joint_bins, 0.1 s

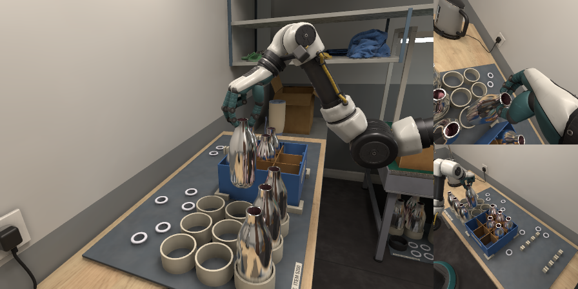R joints 61 18 88 30 -106 -10, 612 -310 1224, 11 3 -99, 95 29 12, 27, tips 15 25 124, 24 66 125, 6 67 125, -10 43 56, -22 42 51. Torso joints 405. Base. Camera 607 329 1409, 11 -93 -36, -99 -9 -5

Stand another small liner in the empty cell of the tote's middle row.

128 139 129 137 128 128 31 128 128 128 128 128 128 128 128 128 128 128 128 128 128 128 128 128 128 128
